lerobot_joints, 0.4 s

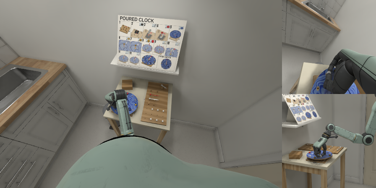R joints 2 11 104 18 -83 -29, 618 61 53, 0 -1 -100, 87 49 -1, 1, tips 22 40 128, 25 68 130, 8 54 78, -13 51 69. Torso joints 710. Base. Head -17 53. Camera 101 -22 822, 58 -18 -80, -30 -96 0
{"j1.pos": 2.0, "j2.pos": 11.3, "j3.pos": 103.9, "j4.pos": 18.2, "j5.pos": -83.2, "j6.pos": -28.6, "grip.pos": 1, "thumb_x.pos": 22.4, "thumb_y.pos": 40.4, "thumb_z.pos": 128.2, "index_x.pos": 24.5, "index_y.pos": 67.7, "index_z.pos": 130.3, "middle_x.pos": 8.3, "middle_y.pos": 53.8, "middle_z.pos": 77.9, "ring_x.pos": -13.3, "ring_y.pos": 50.5, "ring_z.pos": 69.2, "t1.pos": 709.5, "forward.pos": 0.0, "left.pos": 0.0, "turn_left.pos": 0.0, "pan.pos": -17.2, "tilt.pos": 52.7}

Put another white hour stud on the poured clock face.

{"j1.pos": 2.2, "j2.pos": 10.9, "j3.pos": 102.8, "j4.pos": 18.5, "j5.pos": -81.6, "j6.pos": -29.3, "grip.pos": 0, "thumb_x.pos": 22.9, "thumb_y.pos": 43.5, "thumb_z.pos": 126.9, "index_x.pos": 24.8, "index_y.pos": 64.6, "index_z.pos": 128.9, "middle_x.pos": 8.3, "middle_y.pos": 53.0, "middle_z.pos": 78.6, "ring_x.pos": -13.3, "ring_y.pos": 50.2, "ring_z.pos": 69.7, "t1.pos": 709.5, "forward.pos": 0.0, "left.pos": 0.0, "turn_left.pos": 0.0, "pan.pos": -17.1, "tilt.pos": 52.7}
